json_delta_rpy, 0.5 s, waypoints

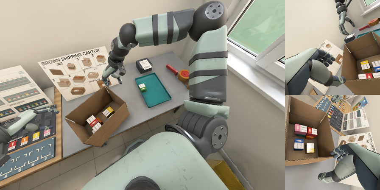R 464 -80 258, -13 -10 -99, 49 86 -16, 58, tips 13 4 105, 18 75 105, 3 75 105, -11 75 102. L 414 215 270, 7 -41 -91, -70 63 -34, 48, tips 12 -9 105, 17 -69 105, 4 -69 105, -10 -71 102. Base. Head -32 58. Camera 111 -36 663, 44 -28 -85, -54 -84 0

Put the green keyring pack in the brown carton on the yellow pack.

{"right": {"position": {"x": 22.0, "y": -113.1, "z": -64.1}, "rotation": {"roll": -3.1, "pitch": -0.2, "yaw": -39.1}, "thumb": {"thumb_x": 0.1, "thumb_y": -0.1, "thumb_z": 0.0}, "index": {"index_x": 0.0, "index_y": -0.2, "index_z": 0.0}, "middle": {"middle_x": 0.1, "middle_y": 0.6, "middle_z": 0.0}, "ring": {"ring_x": 0.0, "ring_y": 0.2, "ring_z": 0.0}}, "left": {"position": {"x": 0.0, "y": 0.0, "z": -0.3}, "rotation": {"roll": 0.0, "pitch": 0.1, "yaw": 0.0}, "thumb": {"thumb_x": 0.1, "thumb_y": 0.3, "thumb_z": 0.0}, "index": {"index_x": 0.0, "index_y": -0.1, "index_z": 0.0}, "middle": {"middle_x": 0.0, "middle_y": -0.1, "middle_z": 0.0}, "ring": {"ring_x": 0.0, "ring_y": -0.4, "ring_z": 0.0}}, "base": {"forward": 0.0, "left": 0.1, "turn_left": 0.0}}
